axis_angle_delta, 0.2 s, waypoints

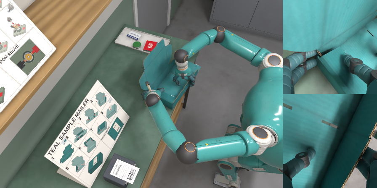R 501 -64 26, -18 -5 -98, -94 -27 19, 53, tips 0 -35 145, 12 36 147, -12 35 147. L 646 84 56, 28 -66 -69, -78 -58 24, 47, tips 0 33 145, 12 -31 146, -12 -32 146. Base. Camera 338 827 1199, 26 -51 -82, -91 -41 -4

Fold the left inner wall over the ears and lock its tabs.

right position: 0.0 0.0 -1.4; rotation: -0.21 0.88 0.43 2.0; gripper: 6.0; thumb: 0.0 -1.1 0.2; index: 0.0 -1.1 -0.2; middle: 0.0 0.0 0.0
left position: -0.5 0.0 -0.3; rotation: 0.12 -0.11 -0.99 3.0; gripper: 4.4; thumb: 0.0 -0.1 0.0; index: 0.0 0.1 0.0; middle: 0.0 0.2 0.0
base: 0.0 0.0 0.0
